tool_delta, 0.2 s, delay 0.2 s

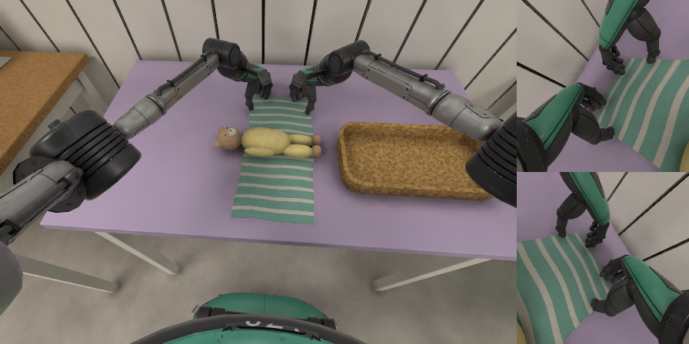R 121 477 542, 1 100 1, -45 0 89, 48, tips 15 16 124, 21 78 126, 4 78 125, -12 79 122, -28 81 109. L -6 483 563, 0 100 2, -61 1 -79, 48, tips 15 -15 124, 21 -79 125, 4 -78 126, -12 -79 122, -28 -81 110. Base. Camera 498, -1 84 54, 100 1 0

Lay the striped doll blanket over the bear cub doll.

R500500504500500500501t500500500i500500500m500500500r500501500l500500500 L500500502500500500499t501500500i500500500m500500499r500500500l500500500 B500500500
